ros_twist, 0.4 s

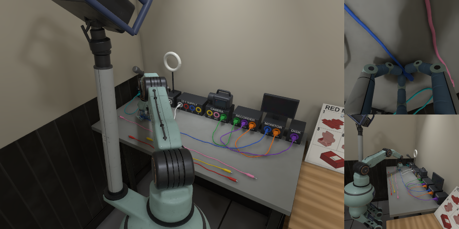R 462 520 0, 1 16 -99, -36 92 14, 9, tips 0 -8 132, 14 8 132, -12 7 133. Base. Camera -437 -279 786, 70 46 -54, 52 -85 -4

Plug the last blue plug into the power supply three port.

twist: {linear: {x: 0.000, y: 0.000, z: 0.000}, angular: {x: 0.00, y: 0.00, z: 0.00}}
gripper: {position: 0.009}
thumb: {thumb_x: 0.000, thumb_y: 0.047, thumb_z: -0.048}
index: {index_x: -0.069, index_y: -0.038, index_z: -0.071}
middle: {middle_x: 0.069, middle_y: -0.040, middle_z: -0.076}
cmd_vel: {linear: {x: 0.000, y: 0.000}, angular: {z: 0.000}}
